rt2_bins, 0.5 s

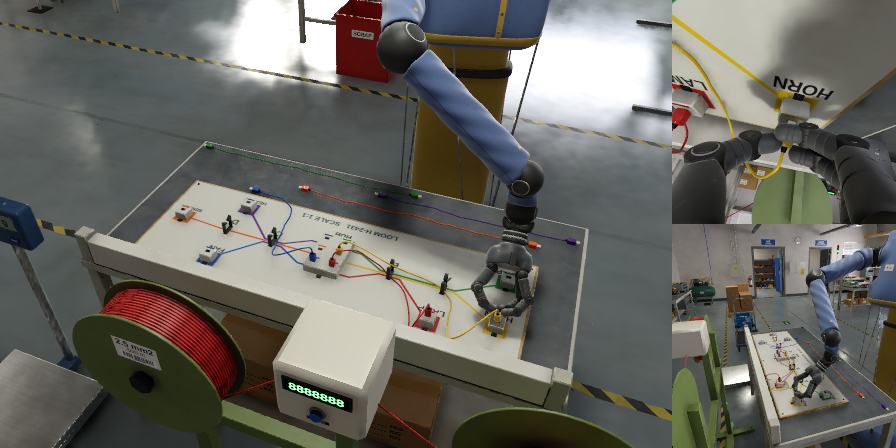R 954 60 71, 70 -16 -70, 10 99 -12, 0, tips 0 -14 161, 15 -1 157, -15 17 162. Base. Camera 1975 -196 1184, -76 -10 -64, -13 99 0

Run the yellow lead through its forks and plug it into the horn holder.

0 125 131 126 114 113 127 255 128 130 126 128 127 128 128 126 127 128 128 128
